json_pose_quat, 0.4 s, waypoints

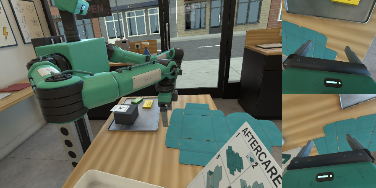R 568 -145 157, 0 7 -100, -3 100 7, 110. L 535 251 135, -7 -30 -95, -12 95 -29, 110. Base. Camera 699 -761 525, -34 86 -38, 94 32 -11
{"right": {"position": [0.568, -0.145, 0.157], "rotation": [0.000, 0.016, -0.999, -0.034], "gripper": 0.110}, "left": {"position": [0.535, 0.251, 0.135], "rotation": [0.043, 0.053, -0.986, 0.149], "gripper": 0.110}, "base": [0.000, 0.000, 0.000]}

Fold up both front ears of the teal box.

{"left": {"position": [0.552, 0.196, 0.150], "rotation": [0.017, 0.021, -0.997, 0.072]}}
